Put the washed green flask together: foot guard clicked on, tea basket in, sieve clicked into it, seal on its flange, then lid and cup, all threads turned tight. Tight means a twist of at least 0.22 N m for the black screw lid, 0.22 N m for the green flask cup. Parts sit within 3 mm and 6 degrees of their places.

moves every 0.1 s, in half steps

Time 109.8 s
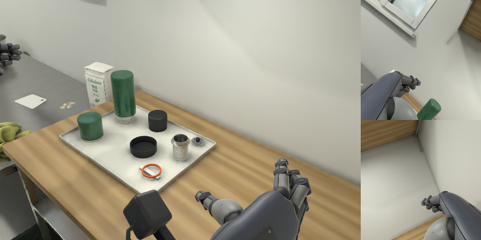C532 R523568320500535594593466513096t515488623i521606624m504606625r487607622l472604602e472599207 L394564422597519514512515402096t515512623i521394624m504394625r487393622l472396602e316588324

Rt500501500i500499500m500499500r500499500 Lt500499500i500501500m500501500r500501500l500501500
R491500502500498508500t500504501i500498501r500496500l500497501 L503500513505504505500t500496501i500502501r500504500l500503501
R479500503503496519500t500519504i500491503m500494501 L511498532512510511500t500482504i500509503m500506501l500502501
R464500512506494533500t500502501i500498501m500497500l500498501 L521498555522518520500t500498501i500502501m500503500
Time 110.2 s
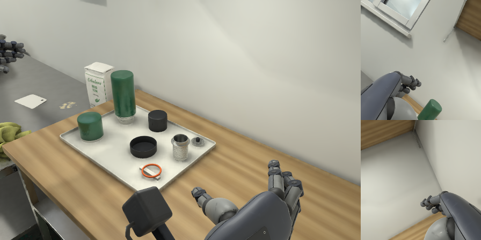C532 R520568321495533594596474514089t515498626i521601626m504603626r488603622l472601603e472599208 L395563426597524511506522403089t515503625i521399626m504397626r488397622l472398603e315587329

R455500524507492545500l501498501 L531498574529524526500
R453500538507490553500 L541496583533528531500
R457500549508490558500l500499501 L551496585535530534500
R465500557508488560500 L560496581537532534500
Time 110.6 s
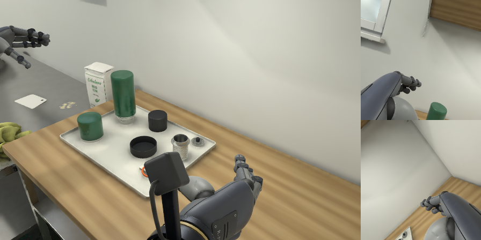C532 R510567329477521595597513520095t515492624i521602625m504603625r487603622l472601604e471603217 L405564443590544498478543413095t515508624i521398625m504397625r487397622l472398603e317586357

R474500562508488560500l500501500 L566496574539532535500
R483498566508488558500l500501499 L574496568539530535500
R489498569508490558500 L577498563539530535500
R497500569508490560500 L583498556539530535500e545434608
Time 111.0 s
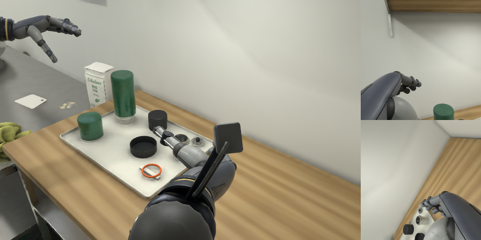C532 R506567344464502593581551530096t515492624i521602625m504603625r487603622l473599605e474604233 L420564457575566494446555436095t515508624i521398625m504397625r487397622l472398603e327578384

R501500570508488560500e514490566 L589498549539530535500e547422601
R507500570510488558500e527478548 L593500540539530535500e551412593
R514500567510490558500e536470536 L597500531539532535500e555398584
R517500556508492551500e539468526 L586500520534528529500e545390567
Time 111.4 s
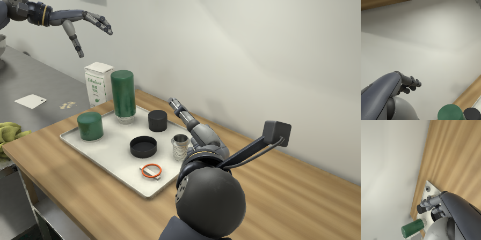C532 R507566357460481590553575540096t515492624i521602625m504603625r487603622l473598605e479600245 L437564465557582498423553464095t515508624i521398625m504397625r487397622l472398603e338559404

R518500542505494538500e533470517 L566500508526520521500e532388545
R515500531503496530500e528474511 L554502497520516518500e527372532
R513498528503496528500e524476512 L546500497519514515500e535350523
R523500533506494534500e527472517 L553502493522516520500e560356517
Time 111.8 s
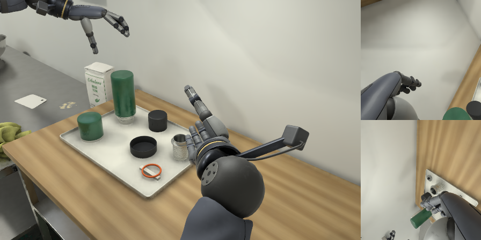C532 R511565366463466587528585545096t515492624i521602625m504603625r487603622l473598605e485594249 L450564467544590508412544486095t515508624i521398625m504397625r487397622l472398603e345530412

R537502540507492547500e524468535 L577506474530524528500e580392516
R549504541507490553500e512472550 L586506447535530532500e576428511
R552502532508490551500 L569506423537532534500e556438500
R543500519508492543500 L539502411535530532500e536432488
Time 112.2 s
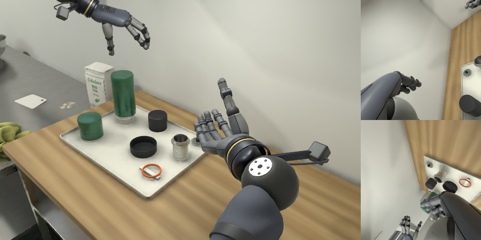C532 R522565374473449582492586551096t515492624i521602625m504603625r487603622l473598605e488588258 L465566455525594524404521515095t515508624i521398625m504397625r487397622l472398603e360511414

R532498506504494532500 L514496411534528529500
R521498499503498519500 L499496423527524523500
R511500499502500509500 L494500443520518518500
L492502467512510511500
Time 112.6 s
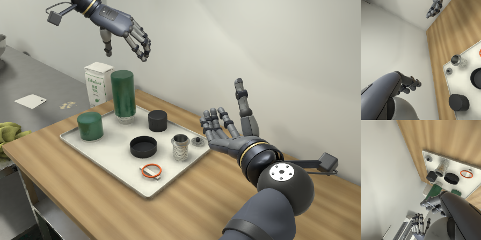C532 R526565374478444580480583552096t515492624i521602625m504603625r487603622l473598605e488586262 L465565442516591538405503532095t515508624i521398625m504397625r487397622l472398603e364498409

L495502486505504505500
hold
hold
R500500500
B504500505
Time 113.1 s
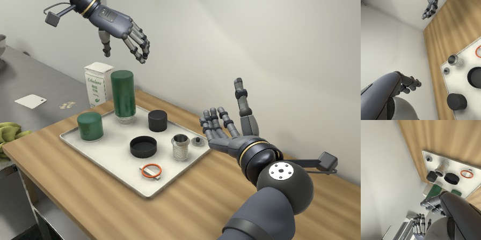C532 R526565374478444580480583552096t515492624i521602625m504603625r487603622l473598605e488586263 L464566440514591539406500533095t515508624i521398625m504397625r487397622l472398603e364496408

B517500518
L501500502 B533501534
R504506509 L504506507 B543502546
B544502546
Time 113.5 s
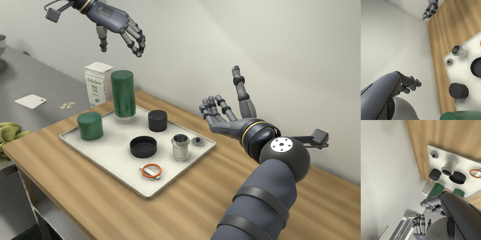C532 R527564391471444578476583550096t515492624i521602625m504603625r487603622l473598605e499586277 L459565451511591541403500525095t515508624i521398625m504397625r487397622l472398603e362496411

L499502504 B536501537
R495494495500500500500 L495494497 B521500520
R495492488
R497492487 L497492487
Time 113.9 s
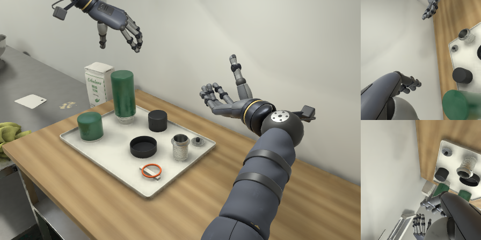C532 R528565408466445576472583548096t515492624i521602625m504603625r487603622l473598605e508586291 L456566463508591541402500518095t515508624i521398625m504397625r487397622l472398603e362496415

hold
hold
hold
hold
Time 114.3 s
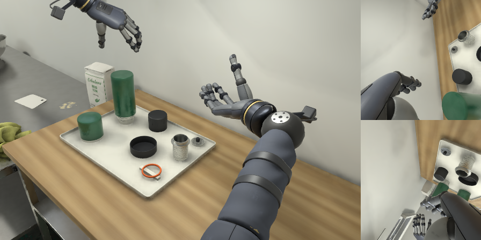C532 R528565406466445576472583548096t515492624i521602625m504603625r487603622l473598605e508586290 L456566462508591541402500518095t515508624i521398625m504397625r487397622l472398603e362496414

hold
L499500496i500499500m500501500r500501500l500498499
L500516498t500496500i500503500m500505500r500505500l500501501
L500536500i500503500
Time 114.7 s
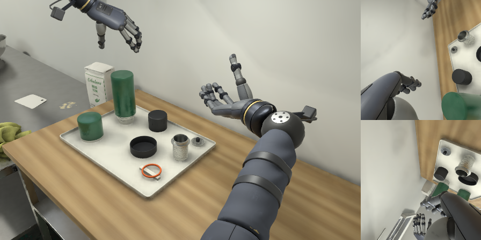C532 R527564406466444576472583548096t515492624i521602625m504603625r487603622l473598605e508586290 L456566461508591541402500518095t515508624i521398625m504398625r487398622l472397603e362496415

L500556500t500496500m500505500r500505500
L500568500t500496500m500505500r500505500l500503502
L499574498t500495500i500496498m500505500r500505500l500504502
L500576498i500493498m500505500r500505500
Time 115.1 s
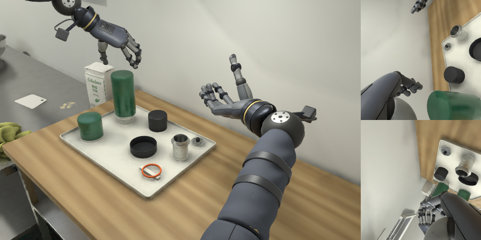C532 R527565406466444576472583548096t515492624i521602625m504603625r487603622l473598605e508586290 L456581461508591541402500518081t515501625i521405627m504406625r488405622l472401605e365501418

L500572500t500496500i500491498m500505500r500505500e523522516
L500564500t500496500m500505500r500505500l500502501
L498548500t500496500m500505500r500505500l500502501
L498532500t500496500m500505500r500505500l500503501
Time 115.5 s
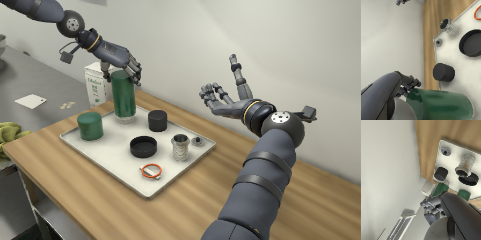C532 R527565406466444576472583548096t515492624i521602625m504603625r487603622l473598605e508586290 L456594461508591541402500518077t515496625i521397625m504411625r488411621l472404606e369506421

L500516500t500496500m499500500r500505500l501504502
Lt500492500i500507502m500502500r500497500l501504502
Lt501471497i500518503m500508499
Lt503454490i499528504m501515498
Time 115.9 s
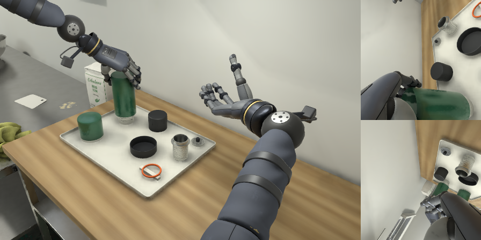C532 R527565406466444576472583548096t515492624i521602625m504603625r487603622l473598605e508586290 L456596461508591541402500518070t515492624i521403627m504410625r488412622l473409608e370507421

Lt504451486i499526501m501518497
Lt504452485i499524500m501525496r500502500l499500500
Lt504452484i499526498r500504500l499502500e489512501
Lm501526495e481524503
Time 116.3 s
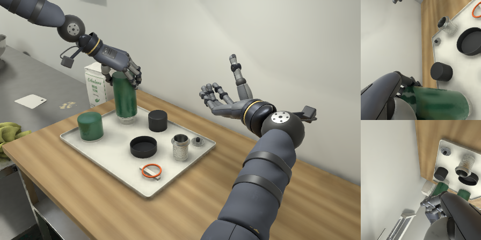C532 R527565406466444576472583548096t515492624i521602625m504603625r487603622l473598605e508586290 L456596461508591541402500518064t515488625i521408627m503409625r488412621l473412610e369508421

Le479528503
R498502485502502500500 Lr500507500
R495504464504504501500
R483514444506508501500e485546436 L500484498
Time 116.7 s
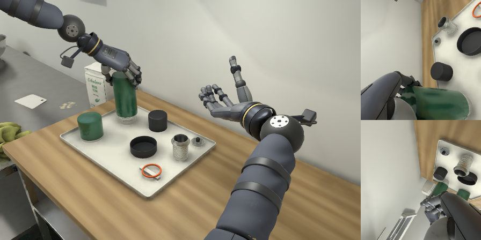C532 R527565403468443576472582550096t515492624i521602625m504603625r487603622l473598605e507589286 L456596461508591541402500518064t516488625i521409627m503409625r487414622l473416611e366511422

R465526435510512501500e480554415 L500460498e481498493
R444542445512512501500e468558415 L500428500e472492489
R429552461512512503500e458554431 L499406498t501452484r501503500
R424558491510510502500e447546466 L501394496501502490500
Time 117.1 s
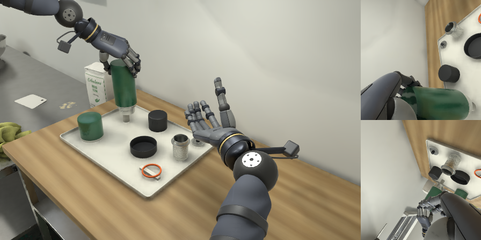C532 R516573392475438574476578558096t515492624i521602625m504603625r487603622l473598605e501600270 L456583461508591541402500518064t518489625i521409627m503410625r487415622l473416611e361509420

R425560520508506502500e440536501 L500398494501502480500
R437548546504504499500 L505414481503504464500t500451484r500505499
R453534562 L516434463505506450500
R475520560500500500500 L527458443506508442500
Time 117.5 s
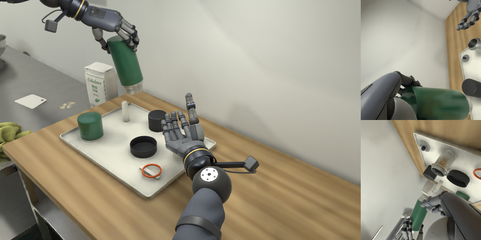C532 R503583400478435572478576562096t515492624i521602625m504603625r487603622l473598605e490605275 L458565457531585542405525521064t517489625i521409627m503410625r487415621l473416611e347519416

R490508549 L538478431507508440500t499451484r501502500
R499504529 L542494424505508439500
R501500511 L542504424505508439500e488598481
L542512424507508440500r500507500e502590484
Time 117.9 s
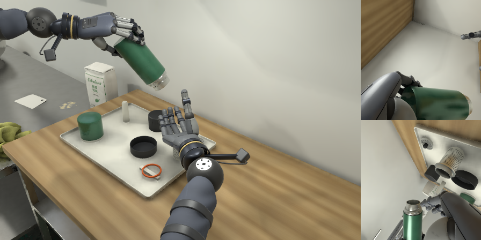C532 R502585407478435572478576562096t515492624i521602625m504603625r487603622l473598605e489604282 L468562442567561542426562528064t515489625i521409627m503410625r488414622l473416611e341546412

L542518424507508440500e518602484
L541520426505508441500
L538522433505508448500r501505500
L530520448505506458500
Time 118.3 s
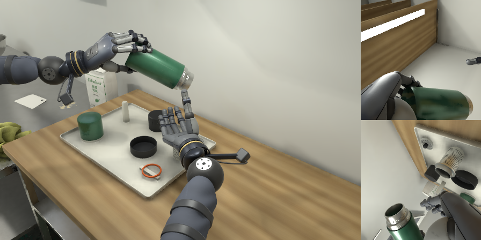C532 R502585407478435573478576561096t515492624i521602625m504603625r487603622l473598605e489604282 L477565427588526540459585534064t515489625i521409627m503410625r487414622l473416610e346568408

L522514462503506470500
L512508476502504482500
hold
hold
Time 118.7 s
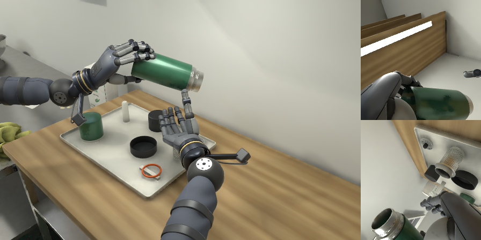C532 R502585407478435573478576561096t515492624i521602625m504603625r487603622l473598605e489604282 L481567421592512538473589537064t515489625i521409627m503410625r488414622l473415610e351576406

hold
hold
R496490507t500505500i500497500m500495500r500495500l499494503 L500498500
R494480515500502502500 L500498500499500498500
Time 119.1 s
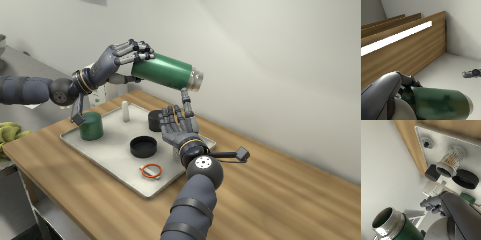C532 R502583408478435573478576561090t515494625i521600626m504600625r488600622l472595607e489604282 L481567421592512538473589536064t515489625i521409627m503410625r488414622l473415610e351576406

R491472520498504501500t500505500i500496500m500495500r500495500l500495502
R490468524498504501500t500504500i500496500m500495500r500495500l500495502
R487462536t500505500i500496500m500495500r500495500
R485458544t500505500i500496500m500495500r500495500l500493501e519472538
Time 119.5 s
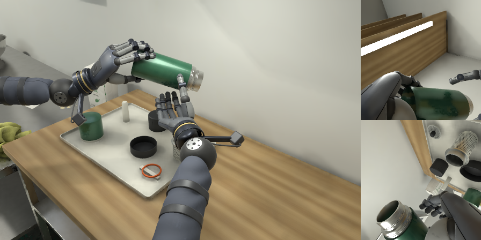C532 R500577413480435574478576561081t515499624i521595626m504595625r488595622l472590609e491601287 L481567421592512538474590536064t515489625i521409627m503410625r488414622l473415610e351576406

R488464540t500505500i500497500m500495500r500495500l500496500e527468532
R493476527t500505500i500496500m500495500r500495500l500497500e521476522
R497488512t500505500i500496500m500495500r500495500l500497500
Rt500504500m500495500r500495500l500495500
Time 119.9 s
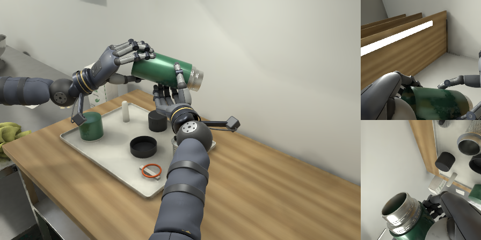C532 R498572420480435574478576561070t515505624i521590626m504589625r488588622l472583610e495596292 L481567421592512538474590536064t515489625i521409627m503410625r488414622l473415610e351576406

R500498500t500499500i500496500m499500500r500495500
Ri500496500m500501500r500495500l500497500
Rr500495500l500496500
Rt500512500m500497500r500499500l500506500 Le502520486
Rt502533496i500487500m500491499r500497500 Le502542469
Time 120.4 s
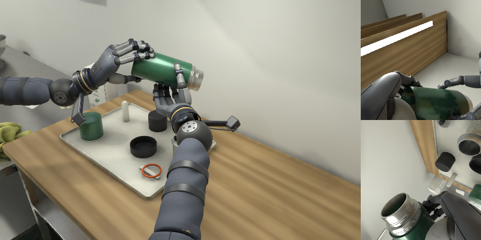C532 R498572420480436574479576561069t515504624i521588626m504589625r488584622l472579610e495596292 L481566421592512538474590536064t515489625i521409627m503410625r488414622l473414610e351577405

Rt504551488i499477498m500486498r500495500 Le505550462
Rt504553485i499472497m500484498r500492499 Le507546463
Rt504553484i499470496m501482497l500499500 Le509542465
Rm501481497l500498500 Le510538468
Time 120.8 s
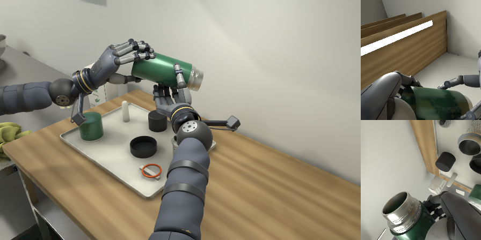C532 R498572420480435574479576561065t515508625i520588626m504589625r487585622l472586609e495596292 L481567421592512538473590536064t515489625i521409627m503410625r488414622l473414610e352587397

Ri500469495 Le512534470
Rt504552483 Le511530472
Le513528474
Le513526474
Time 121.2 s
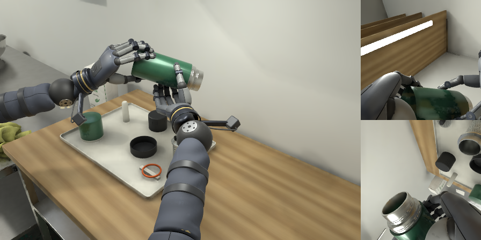C532 R498572420480435574479576561065t516508625i521588625m504588625r487585621l472584609e495596292 L481567421592512538474590536064t515489625i521409627m503410625r488414622l473414610e355594391

Le515526475
Le515524475
Le515524475
Le517524473
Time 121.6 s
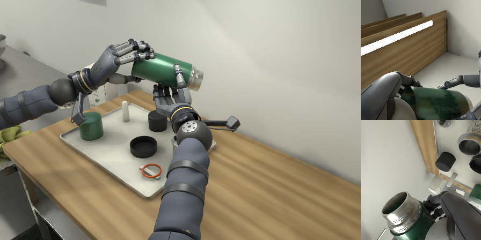C532 R498572420480435574479576561065t516508625i521588625m504588625r487585621l472584609e495596292 L481567421592512538474590536064t515489625i521409627m503410625r488414622l473414610e358599386

Le519526472
Lm502525496r500506499l500498499e522526470
Le525526467
Le530526464
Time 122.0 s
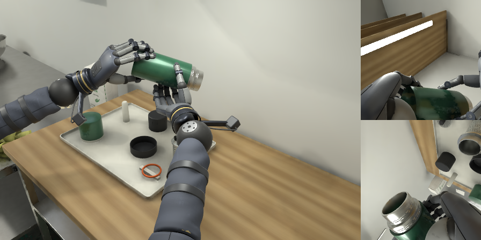C532 R498572420480435574479576561065t516508625i521588626m504588625r487585621l472584609e495596292 L481567421592512538474590536064t515489625i521409627m504410625r487414622l473415610e362604380

Lm502525495r500504500e535528461
L499500498502500500500t500471494i499514500m501514498r500502500l499498499e531524467
Lt500497500i500501500m500502500r500501500l500499500e517512482
Lt500501500i500499500m500499500r500499500l500498499
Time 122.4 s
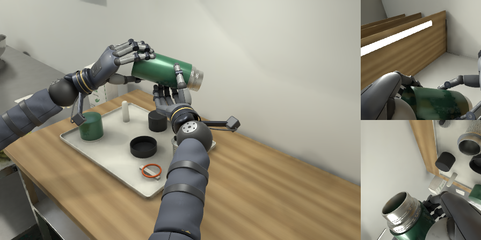C532 R498572420480435574479576561065t516508625i521588625m504588625r487585621l472584609e494596292 L481567421592512538473589536066t515490625i521409627m504410625r487414622l473416611e368609374

L498498500t500502500i500497500m500497500r500497500l500496499
Lt500502500i500497501m500496500r500495500l500495499
Lt500507499i500492499m500493500r500493500l499491497
Rt502552483r501491500 L492496500t500520498i500491498m500487500r500486500l499486495
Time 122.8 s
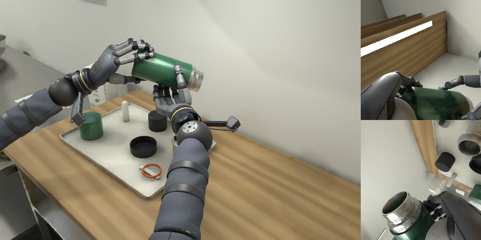C532 R498572420480436574478576561065t516508625i521588625m504588625r487585621l472584609e495596292 L480567421592512538473589536075t515494624i521404627m504405625r487409622l474412610e368609374

L473492499i500492498l499488495
R507500498500500498500 L452486500500502502500t500512499i500494498r500491500
R518504492500500494500 L438480501501502511500t500502500m500499500r500495500l499493496
R526510480498502483500 L448478503505504522500m500501500e411438552
